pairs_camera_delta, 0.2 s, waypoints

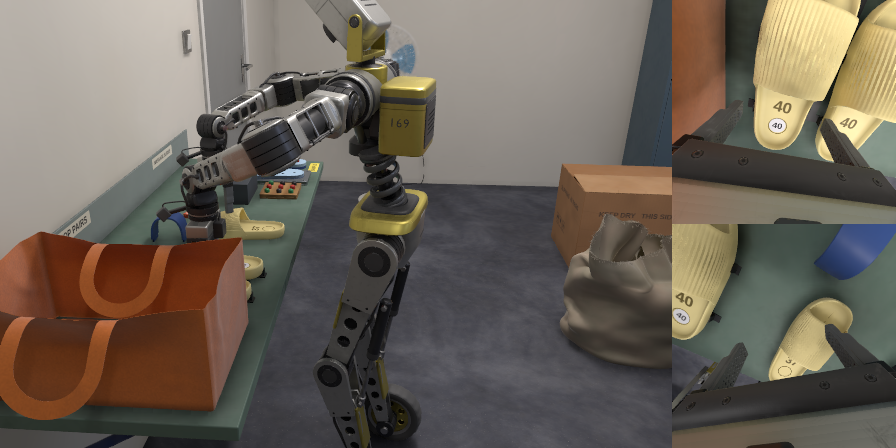R -316 -56 1616, 1 93 35, -63 -27 73, 104. L -288 96 1351, 0 92 38, 8 -38 92, 104. Base. Camera 1486, 0 -92 -38

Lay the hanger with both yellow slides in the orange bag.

R: position x=+0 y=+0 z=+0 rotation rx=+0.1 ry=+0.0 rz=-0.1 | L: position x=+0 y=+29 z=+12 | base forward=+0 left=+0 turn_left=+0.0
